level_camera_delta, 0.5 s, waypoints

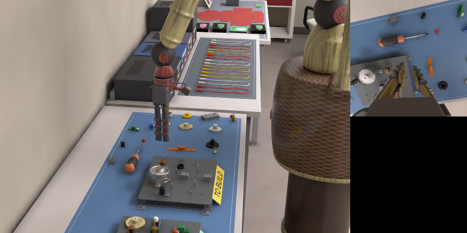R -38 738 1526, 0 100 -1, 29 1 96, 23. Base. Camera 847, 0 41 91, 100 0 0

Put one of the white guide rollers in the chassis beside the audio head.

R509501704501540499500 B500500500
